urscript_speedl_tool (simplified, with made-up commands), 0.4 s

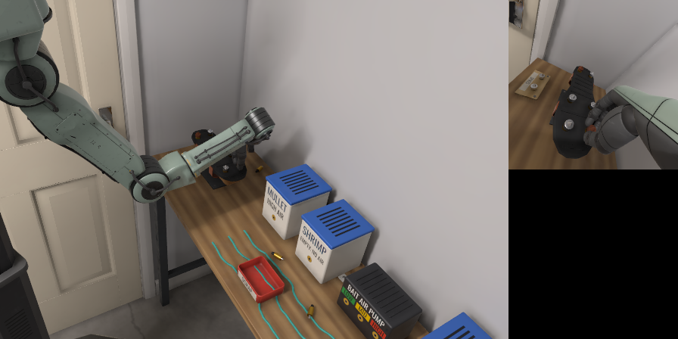R 34 893 1170, 1 100 0, -19 0 98, 9, tips 21 42 148, 31 69 149, 8 70 149, -14 51 67. Base. Camera 1014, 6 62 79, 100 -9 0

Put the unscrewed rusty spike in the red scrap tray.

speedl(in_tool([-0.001, -0.002, -0.003, -0.01, 0.01, -1.57]), a=5)
rq_move(255)
set_thumb([-0.004, 0.002, 0.000])
set_index([0.000, 0.000, 0.000])
set_middle([0.000, 0.000, 0.000])
set_ring([0.000, 0.000, 0.000])
set_base([0.000, 0.000, 0.000])
